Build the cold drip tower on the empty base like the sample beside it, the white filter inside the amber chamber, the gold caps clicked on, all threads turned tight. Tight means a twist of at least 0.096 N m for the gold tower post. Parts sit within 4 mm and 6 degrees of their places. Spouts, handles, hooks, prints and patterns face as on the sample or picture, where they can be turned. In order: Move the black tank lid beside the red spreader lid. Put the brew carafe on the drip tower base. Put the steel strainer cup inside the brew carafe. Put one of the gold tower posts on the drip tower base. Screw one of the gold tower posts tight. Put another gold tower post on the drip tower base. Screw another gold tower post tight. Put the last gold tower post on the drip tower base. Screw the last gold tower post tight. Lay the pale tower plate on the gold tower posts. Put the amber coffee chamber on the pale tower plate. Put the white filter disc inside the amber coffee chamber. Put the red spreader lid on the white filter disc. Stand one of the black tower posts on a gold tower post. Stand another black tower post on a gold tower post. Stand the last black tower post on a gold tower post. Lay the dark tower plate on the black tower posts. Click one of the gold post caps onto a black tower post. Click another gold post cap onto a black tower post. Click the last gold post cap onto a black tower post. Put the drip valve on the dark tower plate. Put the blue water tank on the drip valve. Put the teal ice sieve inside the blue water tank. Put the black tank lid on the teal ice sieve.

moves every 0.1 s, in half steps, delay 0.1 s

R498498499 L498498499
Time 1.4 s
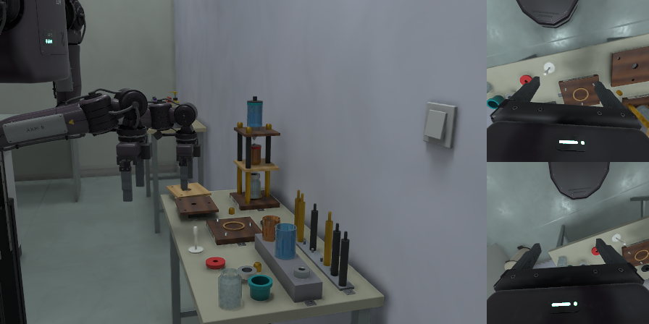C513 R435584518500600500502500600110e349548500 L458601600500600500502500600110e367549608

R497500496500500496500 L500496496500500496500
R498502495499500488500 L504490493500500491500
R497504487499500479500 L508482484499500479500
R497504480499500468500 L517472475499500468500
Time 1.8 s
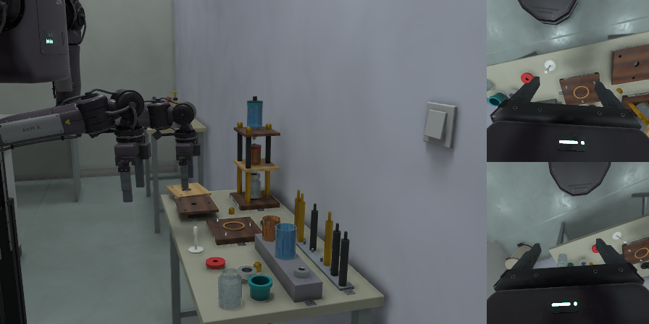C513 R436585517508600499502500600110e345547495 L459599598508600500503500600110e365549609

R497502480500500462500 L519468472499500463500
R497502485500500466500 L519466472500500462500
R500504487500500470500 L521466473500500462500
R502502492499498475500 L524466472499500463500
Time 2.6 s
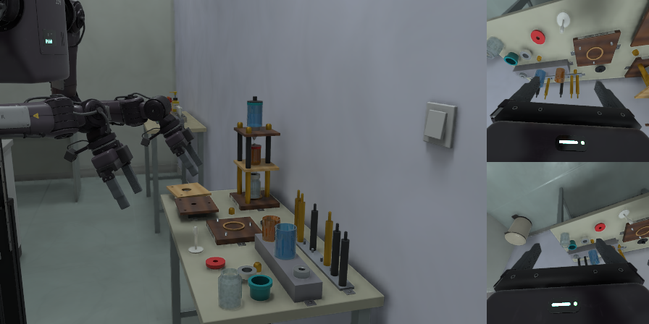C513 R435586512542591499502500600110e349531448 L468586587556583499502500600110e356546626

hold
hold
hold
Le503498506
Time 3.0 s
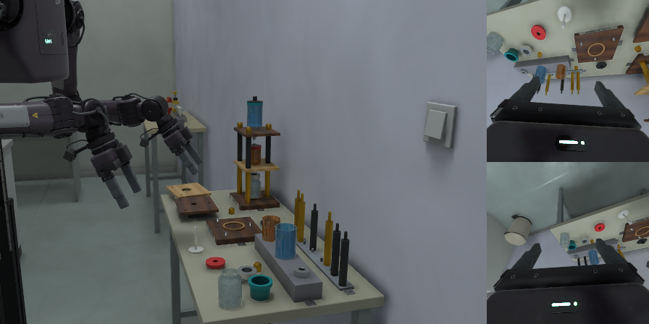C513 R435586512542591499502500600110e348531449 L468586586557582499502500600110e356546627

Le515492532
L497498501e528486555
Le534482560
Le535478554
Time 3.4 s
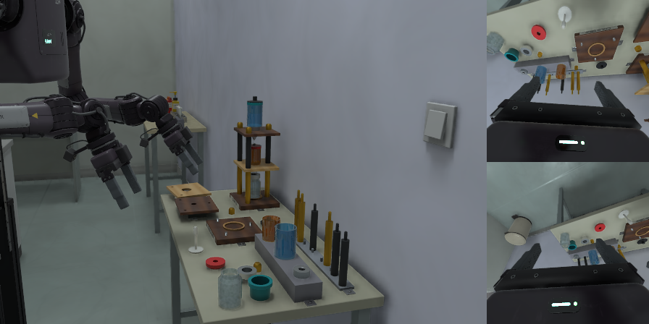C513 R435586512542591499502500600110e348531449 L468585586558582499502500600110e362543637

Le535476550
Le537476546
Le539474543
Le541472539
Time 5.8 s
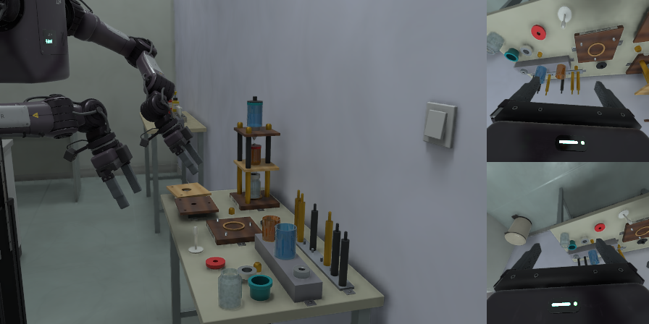C513 R435586512542591499502500600110e348531449 L468585586557582499502500600110e411501661

R505496512500490496500
R510492521500486496500
R512490529501480494500
R514488534500476491500e534498491
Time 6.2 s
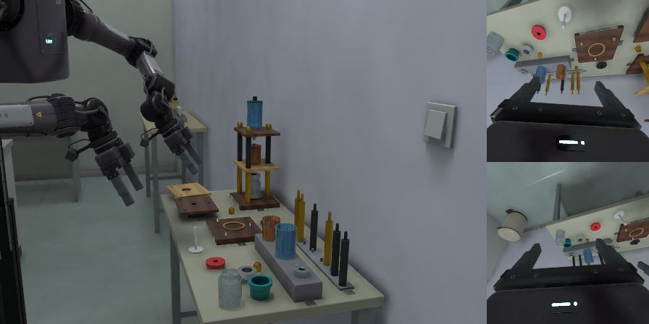C513 R438585516545589504491500600110e352531448 L468585586557582499502500600110e411501661

R512488538498472490500e547494484
R513488540497466489500e545494487
R510490541497462489500e544492489
R507490539494460490500e550488486
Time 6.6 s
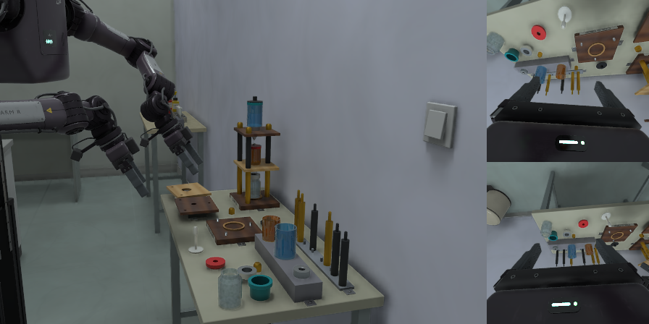C513 R441582525550586514467504594110e362529444 L468585586557582499502500600110e411501661

R501492537492456489500e553482485
R500496531491454491500e554476483
R495502522490454493500e554472483
R492506512487454495500e553466480
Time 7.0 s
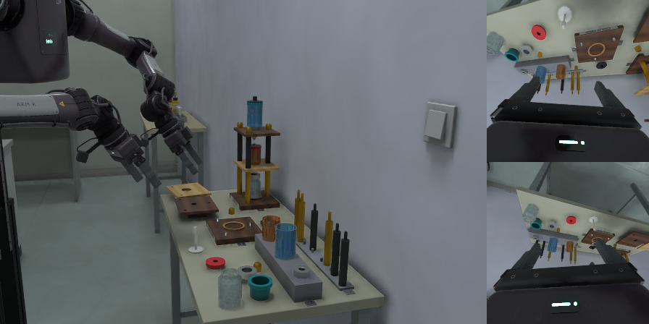C513 R441582532549584526435515574110e374524440 L468586586557582499502500600110e411501661

R487510500484454496500e553460480
R485514485483454498500e550454478
R485518472481456502500e542452479
R485520459478460502500e539448482
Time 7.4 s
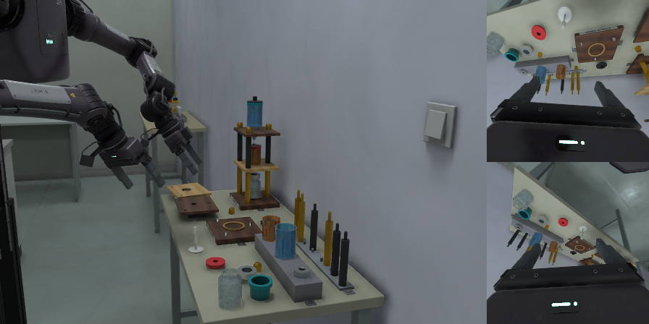C513 R439585529541587529416523549110e384514435 L468585586557582499502500600110e411501661

R483520446478464504500e532446481
R485518434478468509500e528446481 L497500501
R485516425478472511500e521446482
R483512419478476511500e515446483
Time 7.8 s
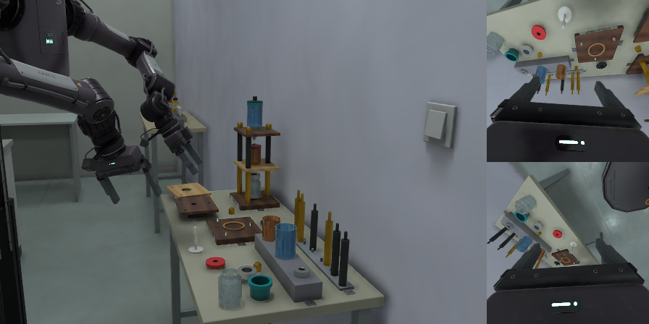C513 R436589515529593523406524522110e390501430 L468586586557582499502500600110e411501661

R481508418478480511500e510450485
R481504418480482512500e505452487
R481500418484486514500e497456487
R480496422485490515500e496462491
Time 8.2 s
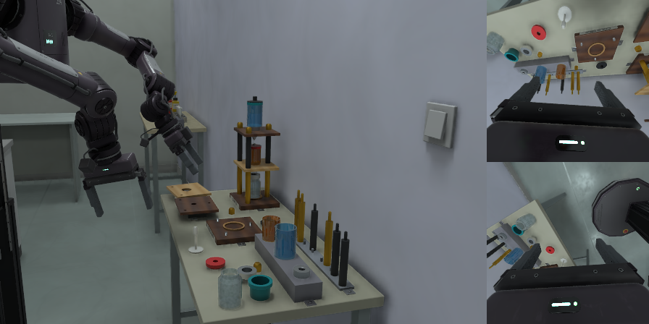C513 R433590497518598513402517506110e390490427 L468586586557582499502500600110e411501661

R479494428485492515500e496468491
R479494435486494513500e497470492
R479492444489498512500e495476493
R480490451492498512500e492480494
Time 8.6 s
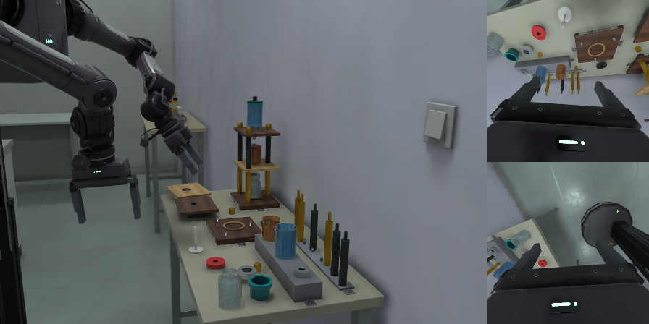C513 R428589482507600504400507501110e387484424 L468586586557582499502500600110e411501661

R482492461494498511500e494484495
R484492469496500507500e495486497
R487494477497500505500e496490498
R490496484498500504500e499496502
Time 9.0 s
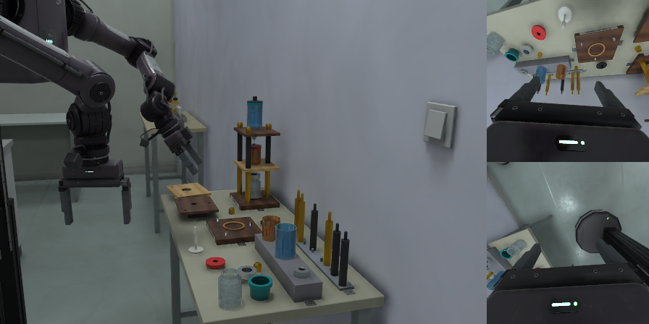C513 R425587475501600501400501500110e385480423 L468586586557582499502500600110e411501661

R493498492498500504500e503498499
Re506500501
R499498502
hold
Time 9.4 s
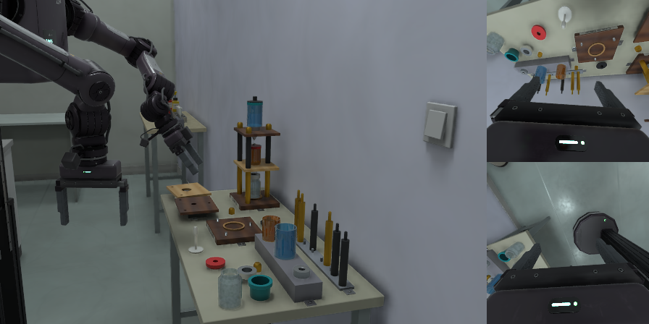C513 R425587474499600500400499499110e385480423 L468586586557582499502500600110e411501661

hold
hold
hold
R496496503
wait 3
B502501502
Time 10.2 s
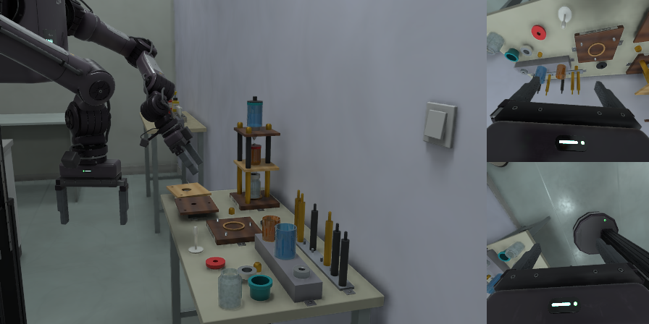C513 R424587474500600500400500499110e385480423 L468586586557582499502500600110e411501661

B508503506
B517506513
B526510519
B534513525
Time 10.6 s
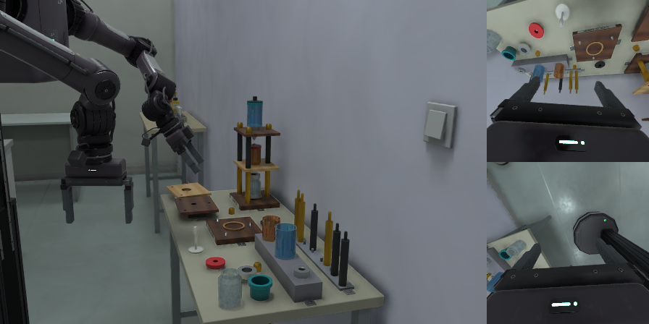C513 R433587478500600501400500496110e397480427 L473585592558582501499500600110e414501666

B540516530
B544518534
B546519535
B547519535
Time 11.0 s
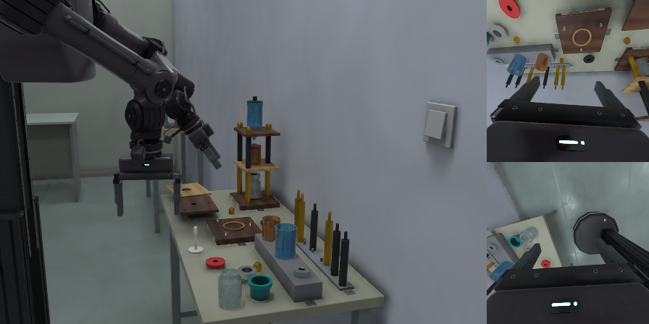C513 R457587493499600500401499487110e428480440 L487586610557582506490500599110e421501679

B546518535
B543517533
B539516530
B533513525
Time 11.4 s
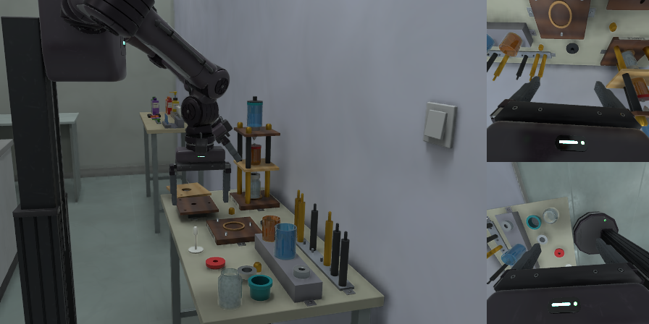C513 R484587515499600500403499476110e457480456 L501586634556582512479500598110e427501694

B526510520
B517507514
B509503507
hold
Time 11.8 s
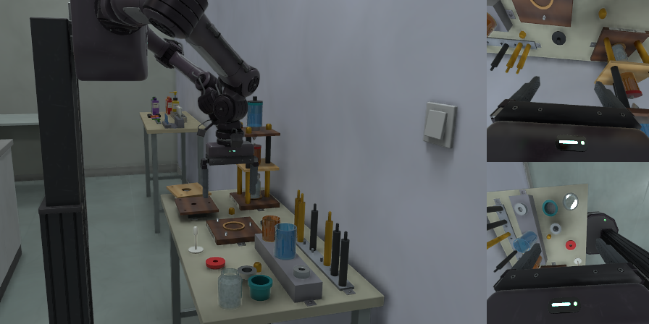C513 R494587525499600500404499472110e470480464 L505586645555582515474500597110e429501701

hold
hold
hold
hold
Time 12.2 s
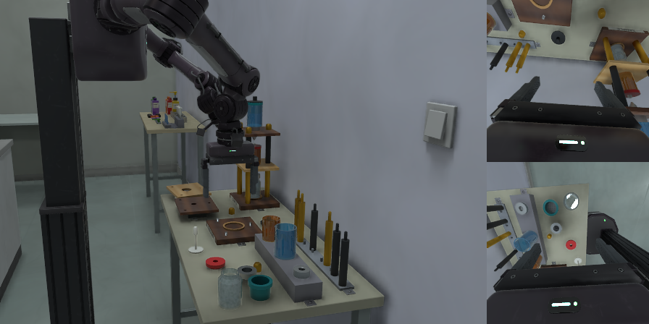C513 R493587523500600500404500472110e470480464 L504585643555582515474500597110e429501700

hold
hold
hold
hold
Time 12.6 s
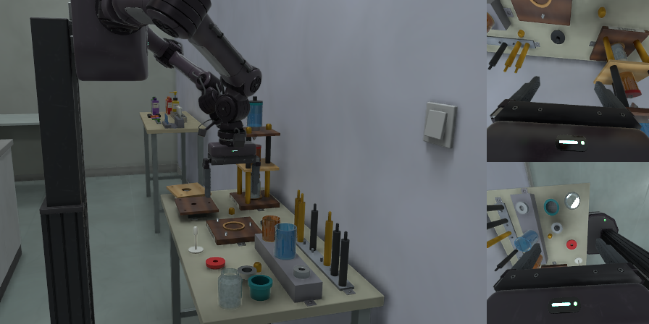C513 R494587524499600500404499472110e470480464 L505586644555582515474500597110e429501700

hold
R499502501 L499502501
R499510501e504512504 L499512501e501512499
R499522501e503526503 L499524501e501526499
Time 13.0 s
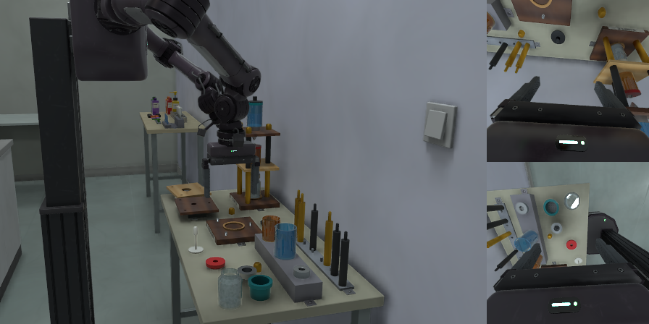C513 R494587524499600500404500472110e470481464 L505586644555582515474500597110e429502700

R497532500e501536501 L497532500e503536500
R497542500e503542503 L497540500e503542500
R497550500e507546504 L497550500e503546497
R497548500e507546504 L499550501e503546497
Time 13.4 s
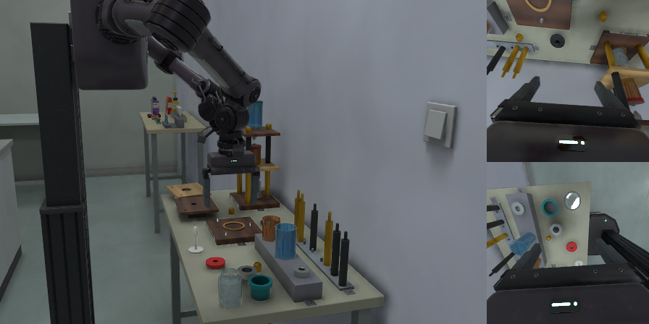C513 R494596524499600500404500472110e471490465 L505595644555582515474500597110e429511700

R497544500e503544503 L499546501e501544499
R497542500e503542503 L497540500e501542499
R497540500e503542503 L497540500e501542499
R499536501e503540503 L497536500e501540499
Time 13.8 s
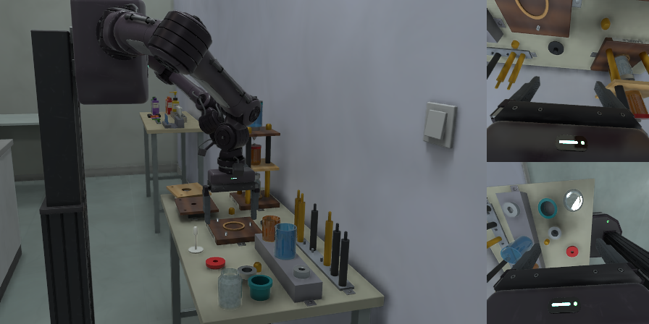C513 R494606524499600500404500472110e471499465 L505605644555582515474500597110e429520700

R497534500e503538503 L497534500e501538499
R497536500e503538503 L497536500e503538500
R497538500e503540503 L497540500e503542500
R499542501e503544503 L499542501e501544499
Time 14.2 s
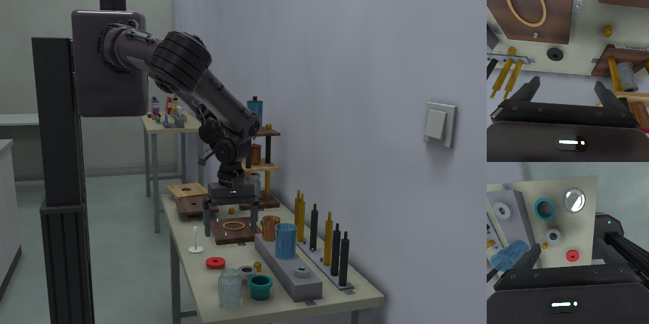C513 R494615524499600500404500472110e471508465 L505613644555582515474500597110e429529700

R497540500e503542503 L499540501e501542499
R497536500e503540503 L497538500e501540499
R499534501e503538503 L497536500e501538499
R497536500e503538503 L497534500e501538499
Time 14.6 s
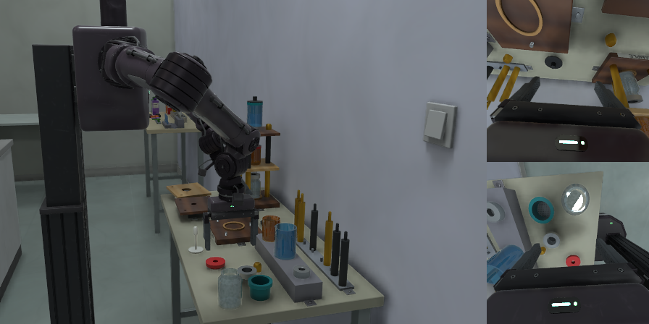C513 R494625524499600500404499472110e471517465 L505623644555582515474500597110e429538700

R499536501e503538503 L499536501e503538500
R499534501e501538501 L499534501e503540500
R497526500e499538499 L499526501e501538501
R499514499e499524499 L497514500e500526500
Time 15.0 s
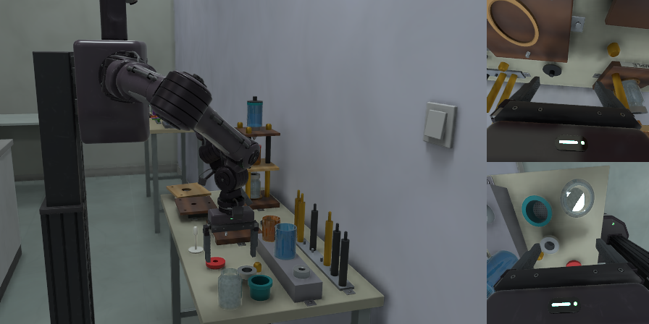C513 R494632524499600500404499472110e470525464 L505630644555582515474500597110e429546700

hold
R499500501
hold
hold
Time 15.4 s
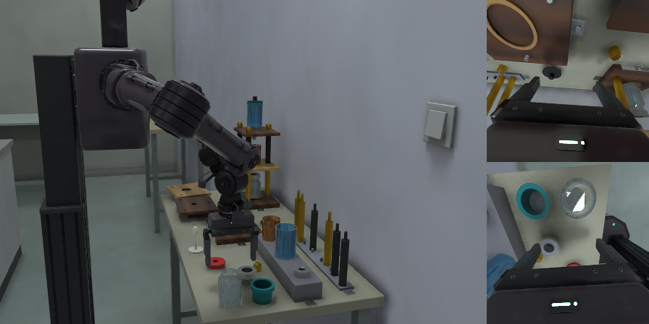C513 R494633524499600500404500472110e470526464 L505631644555582515474500597110e429547700

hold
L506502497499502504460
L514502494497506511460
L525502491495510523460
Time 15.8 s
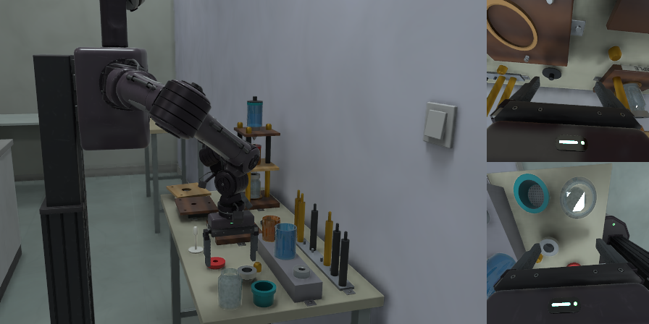C513 R494633524499600500404500472110e470526464 L506632643552584513476500597110e431548699

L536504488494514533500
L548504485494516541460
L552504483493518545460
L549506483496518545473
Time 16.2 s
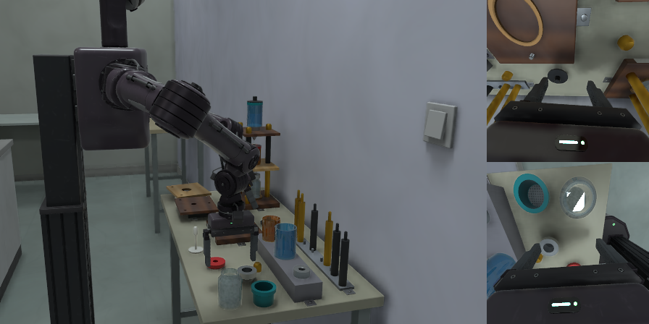C513 R494633524499600500404500472110e470526464 L515633641531595505487500599070e446549689

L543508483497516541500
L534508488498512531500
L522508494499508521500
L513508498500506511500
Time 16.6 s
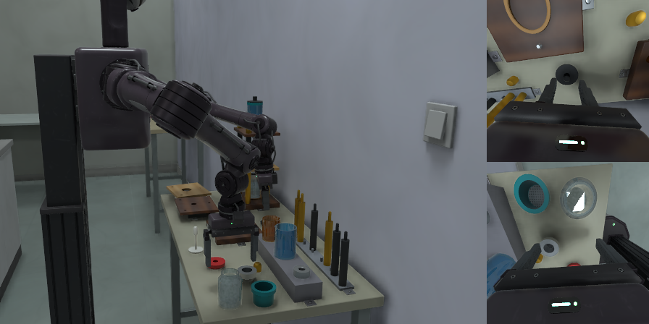C513 R494633524499600500404499472110e470526464 L525635637504600500498500600043e461547672

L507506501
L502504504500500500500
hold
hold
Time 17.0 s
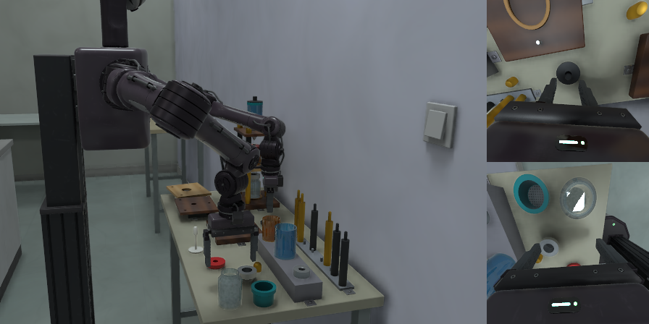C513 R494633524499600500404500472110e470526464 L526636637500600500500500600043e463547669

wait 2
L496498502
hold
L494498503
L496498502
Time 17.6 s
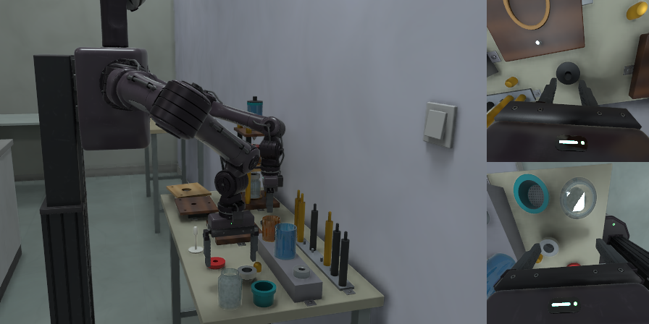C513 R494633524499600500404500472110e470526464 L526636637500600500500500600043e463547670

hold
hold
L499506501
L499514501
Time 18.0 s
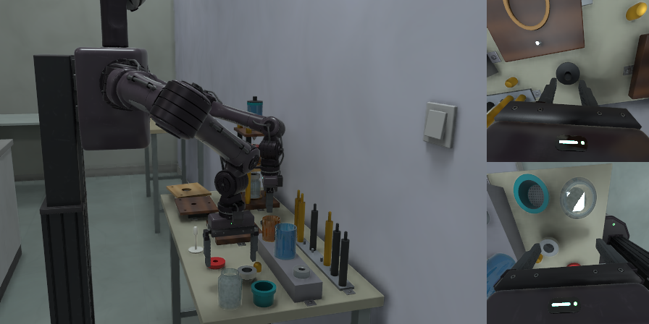C513 R494633524499600500404500472110e470526464 L526637637500600500500500600043e463547669

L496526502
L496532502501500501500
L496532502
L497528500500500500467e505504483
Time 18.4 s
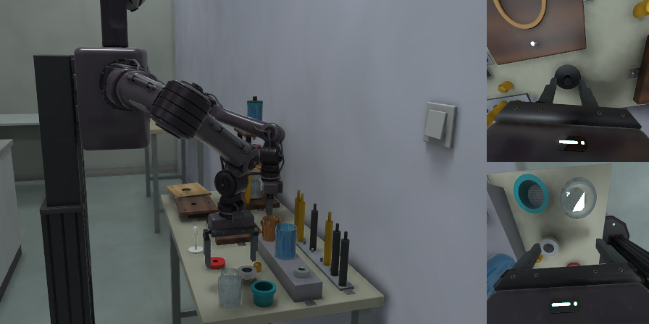C513 R494633524499600500404500472110e470526464 L526643637499600501500499600043e463549667

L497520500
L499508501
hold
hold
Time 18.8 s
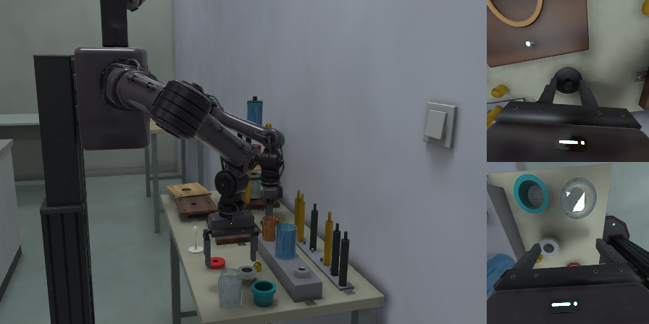C513 R494633524499600500404500472110e470526464 L526646637499600500500500600035e464550665

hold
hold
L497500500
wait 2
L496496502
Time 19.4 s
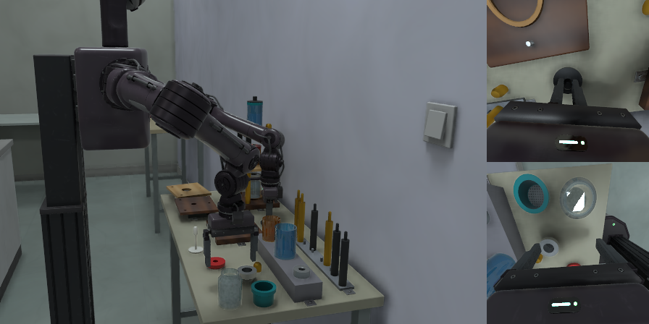C513 R494633524499600500404500472110e470526464 L526646637499600500500500600015e464550665

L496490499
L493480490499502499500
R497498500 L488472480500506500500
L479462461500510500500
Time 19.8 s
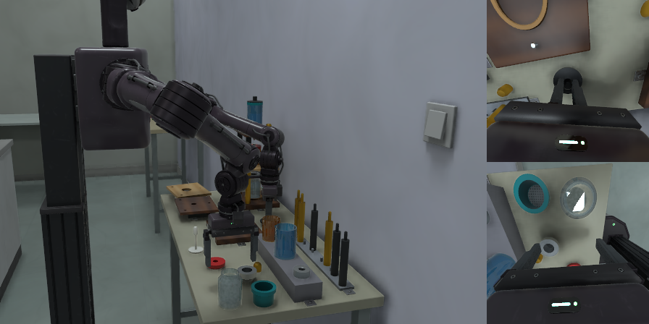C513 R494633524499600500404499472110e470526464 L525643635500600500502500600015e463549667

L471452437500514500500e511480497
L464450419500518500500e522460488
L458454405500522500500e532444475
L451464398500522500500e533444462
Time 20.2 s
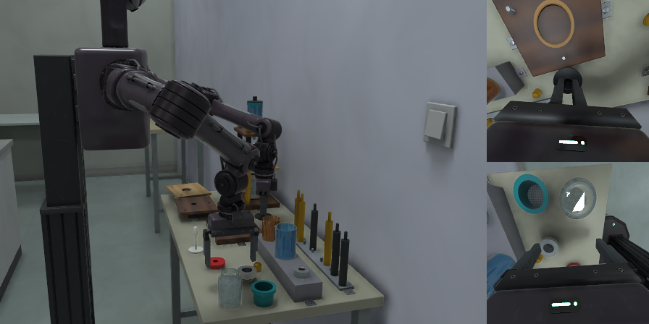C513 R494633524499600500404500472110e470526464 L518633617500600500515499599015e467541665

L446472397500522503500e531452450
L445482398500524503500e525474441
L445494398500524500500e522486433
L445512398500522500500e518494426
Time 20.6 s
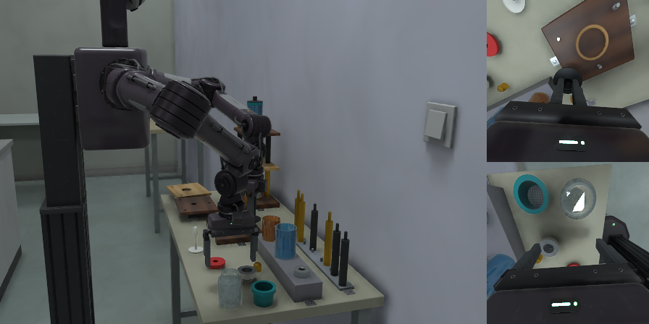C513 R494633524499600500404499472110e470526464 L505629591500600501535499594015e473534653

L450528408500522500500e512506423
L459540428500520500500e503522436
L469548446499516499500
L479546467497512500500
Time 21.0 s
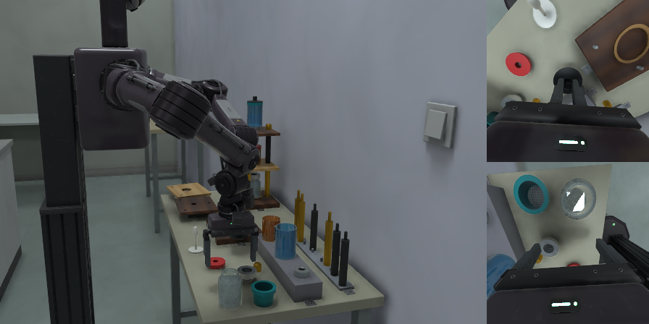C513 R494633524499600500404500472110e470526464 L497638577500600502546499589015e474537639

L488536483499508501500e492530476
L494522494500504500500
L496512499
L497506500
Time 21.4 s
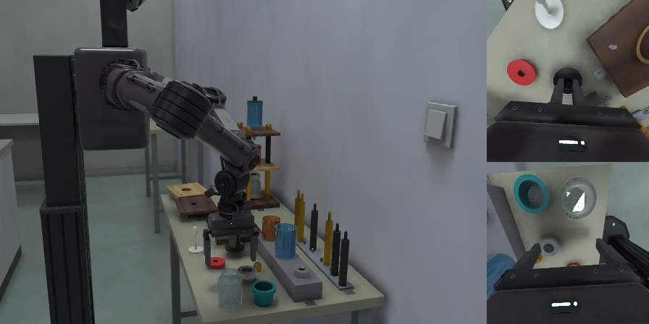C513 R494633524499600500404500472110e470526465 L496644575499600501550499587015e473542636

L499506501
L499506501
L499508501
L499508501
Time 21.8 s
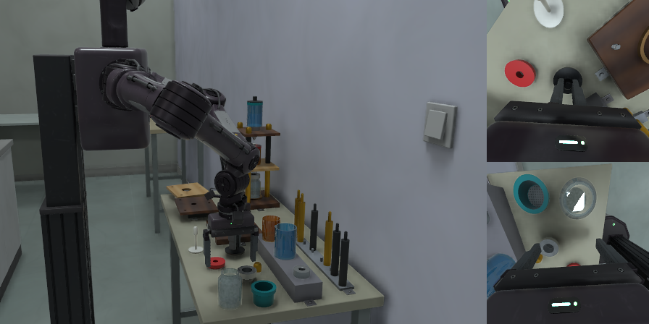C513 R494633524499600500404500472110e470526464 L496645575499600501550499587015e473543635

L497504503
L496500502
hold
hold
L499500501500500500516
